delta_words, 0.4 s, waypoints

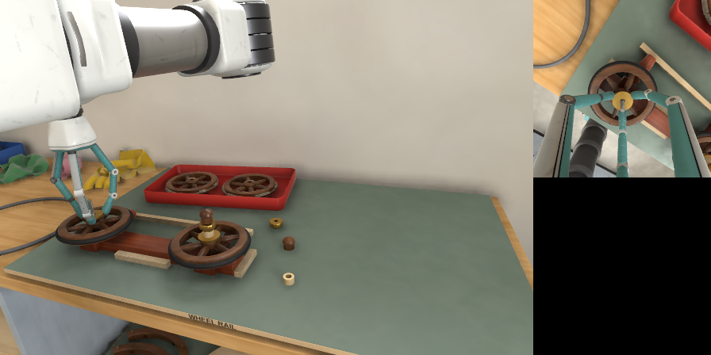R -377 330 655, 0 100 0, 98 0 -21, 34, tips 0 -23 199, 20 13 199, -20 12 199. Base. Camera 415, -2 38 92, 100 6 0

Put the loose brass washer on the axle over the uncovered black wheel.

R down 7 away 1 tipaway 0 close 15t500505499i491493497m508498498
